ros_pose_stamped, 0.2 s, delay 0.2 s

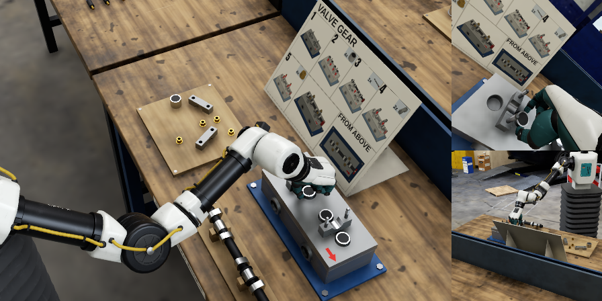R 532 -606 93, 0 -1 -100, 83 -56 0, 18, tips 16 24 124, 15 69 125, 7 45 63, -10 43 56, -22 42 51. Base. Camera -272 -834 1197, 56 31 -76, 49 -87 0
pose: {position: {x: 0.5317, y: -0.6059, z: 0.0928}, orientation: {x: 0.883, y: 0.469, z: -0.001, w: 0.003}}
gripper: {position: 0.0177}
thumb: {thumb_x: 0.0160, thumb_y: 0.0240, thumb_z: 0.1243}
index: {index_x: 0.0151, index_y: 0.0685, index_z: 0.1253}
middle: {middle_x: 0.0066, middle_y: 0.0449, middle_z: 0.0625}
ring: {ring_x: -0.0098, ring_y: 0.0433, ring_z: 0.0555}
little: {little_x: -0.0216, little_y: 0.0415, little_z: 0.0511}
base: {forward: 0.0000, left: 0.0000, turn_left: 0.000}

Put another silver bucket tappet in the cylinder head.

pose: {position: {x: 0.5317, y: -0.6061, z: 0.0927}, orientation: {x: 0.883, y: 0.468, z: -0.002, w: 0.002}}
gripper: {position: 0.0314}
thumb: {thumb_x: 0.0147, thumb_y: 0.0152, thumb_z: 0.1242}
index: {index_x: 0.0150, index_y: 0.0788, index_z: 0.1252}
middle: {middle_x: 0.0066, middle_y: 0.0442, middle_z: 0.0710}
ring: {ring_x: -0.0098, ring_y: 0.0412, ring_z: 0.0629}
little: {little_x: -0.0216, little_y: 0.0399, little_z: 0.0558}
base: {forward: 0.0000, left: 0.0000, turn_left: 0.001}
